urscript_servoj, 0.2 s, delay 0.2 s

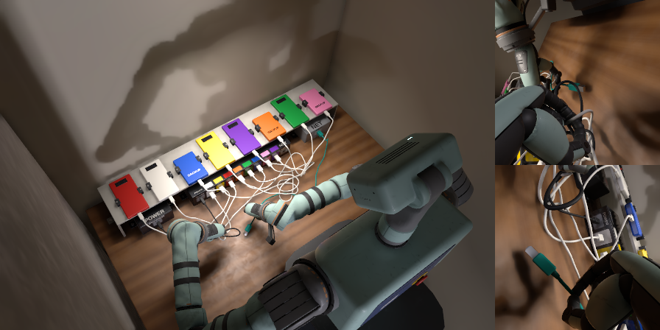R joints 42 8 -72 95 32 -105 84, 376 62 834, 14 -27 -95, 88 47 0, 0, tips 14 32 91, 16 44 92, 6 38 53. L joints 11 41 -16 107 101 -92 -50, 376 223 859, 22 -3 -98, 14 99 0, 0, tips 14 -35 91, 16 -43 92, 6 -37 53. Torso joints 316. Base. Camera -86 446 2074, 44 -32 -84, -56 -83 2
servoj([0.7276, 0.1441, -1.2549, 1.6584, 0.5557, -1.8367, 1.4647]) # right
rq_move(255) # right
set_thumb([0.014, 0.032, 0.091]) # right
set_index([0.016, 0.044, 0.092]) # right
set_middle([0.006, 0.038, 0.053]) # right
servoj([0.1873, 0.7168, -0.2735, 1.8604, 1.7703, -1.6028, -0.8783]) # left
rq_move(255) # left
set_thumb([0.014, -0.035, 0.091]) # left
set_index([0.016, -0.043, 0.092]) # left
set_middle([0.006, -0.037, 0.053]) # left
set_torso([0.316])
set_base([0.000, 0.000, 0.0000])

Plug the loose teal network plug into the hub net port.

servoj([0.6907, 0.1533, -1.2452, 1.7125, 0.5591, -1.9105, 1.5037]) # right
set_thumb([0.016, 0.044, 0.084]) # right
set_index([0.018, 0.033, 0.085]) # right
servoj([0.1865, 0.7175, -0.2732, 1.8638, 1.7705, -1.6028, -0.8767]) # left
rq_move(253) # left
set_thumb([0.015, -0.040, 0.087]) # left
set_index([0.017, -0.038, 0.088]) # left
set_base([0.000, 0.000, 0.0002])
